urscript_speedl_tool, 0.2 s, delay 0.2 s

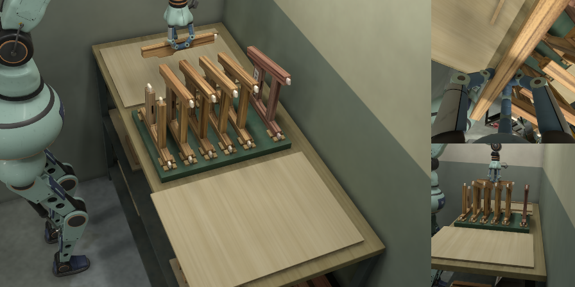R -51 1075 1484, 3 100 -9, 43 -9 -90, 17, tips 0 -24 146, 6 11 141, -5 12 141. Base. Camera 1315, 5 72 69, 100 -7 0

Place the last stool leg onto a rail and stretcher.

speedl(in_tool([-0.102, 0.259, -0.056, -0.05, 0.23, 1.65]), a=5)
rq_move(251)
set_thumb([0.000, 0.000, 0.000])
set_index([0.000, 0.000, 0.000])
set_middle([0.000, 0.000, 0.000])
set_base([0.000, 0.000, 0.00])
